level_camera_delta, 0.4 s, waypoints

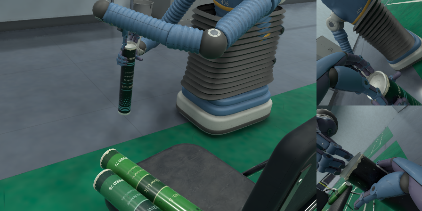R -82 579 1436, 38 -7 -92, -93 3 -38, 58, tips 11 8 146, 23 84 141, 6 78 143, -10 83 137. L -107 506 1447, 13 96 26, -67 28 -69, 68, tips 15 2 142, 23 -80 142, 6 -83 142, -10 -77 138. Camera 1080, 3 50 86, 100 -7 0

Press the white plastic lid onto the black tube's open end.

R500500500500500500485t502522500i499479497m500497499r500496500 L501502501498499503514t500507499i500491500m500493500r500487500
